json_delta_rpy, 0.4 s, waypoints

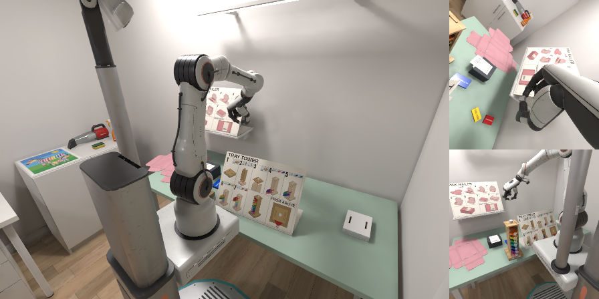R 613 214 1179, 36 -1 -93, 4 100 0, 4, tips 25 49 154, 26 83 157, 9 65 89, -15 61 79, -31 60 72. Base. Camera -308 -504 1561, 66 62 -42, 66 -75 -5

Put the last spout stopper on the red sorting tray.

{"arm": {"position": {"x": 78.3, "y": -57.1, "z": -21.0}, "rotation": {"roll": -0.5, "pitch": -0.4, "yaw": 2.0}, "grip": 0.00, "thumb": {"thumb_x": 0.8, "thumb_y": 6.2, "thumb_z": -2.0}, "index": {"index_x": 0.6, "index_y": -5.3, "index_z": -3.2}, "middle": {"middle_x": 0.0, "middle_y": 0.0, "middle_z": -0.1}, "ring": {"ring_x": -0.4, "ring_y": 0.5, "ring_z": -0.4}, "little": {"little_x": 0.7, "little_y": -0.1, "little_z": 0.0}}, "base": {"forward": 0.0, "left": -0.1, "turn_left": 0.0}}
